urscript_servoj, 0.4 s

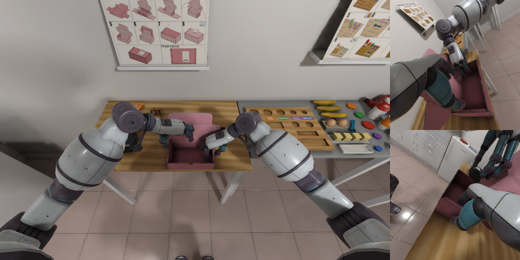R joints 32 35 -35 107 71 -76 -52, 518 -87 32, 0 4 -100, -1 100 4, 4, tips 21 49 151, 29 73 153, 6 73 153. L joints 28 36 -27 124 60 -73 -27, 513 73 149, 12 -11 -99, -31 94 -14, 81, tips 22 -8 154, 30 -111 155, 6 -108 155. Torso joints 546. Base. Head 0 52. Camera 132 1 719, 62 0 -79, 0 -100 0
servoj([0.5549, 0.6163, -0.6154, 1.8715, 1.2438, -1.3299, -0.9053]) # right
rq_move(247) # right
set_thumb([0.021, 0.049, 0.151]) # right
set_index([0.029, 0.073, 0.153]) # right
set_middle([0.006, 0.073, 0.153]) # right
servoj([0.4817, 0.6304, -0.4627, 2.1727, 1.0551, -1.2733, -0.4786]) # left
rq_move(81) # left
set_thumb([0.022, -0.008, 0.154]) # left
set_index([0.030, -0.111, 0.155]) # left
set_middle([0.006, -0.108, 0.155]) # left
set_torso([0.546])
set_base([0.000, 0.000, 0.0000])
set_head([0.0005, 0.9073])

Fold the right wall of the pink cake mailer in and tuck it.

servoj([0.6234, 0.5946, -0.6092, 1.7523, 1.2791, -1.3476, -0.9771]) # right
rq_move(255) # right
set_thumb([0.021, 0.063, 0.146]) # right
set_index([0.029, 0.061, 0.149]) # right
set_middle([0.007, 0.062, 0.148]) # right
servoj([0.3543, 0.4877, -0.4552, 2.2234, 0.7561, -1.1143, -0.3289]) # left
rq_move(144) # left
set_thumb([0.022, -0.022, 0.154]) # left
set_index([0.030, -0.093, 0.155]) # left
set_middle([0.006, -0.090, 0.155]) # left
set_torso([0.545])
set_base([0.000, 0.000, -0.0001])
set_head([-0.0016, 0.9075])
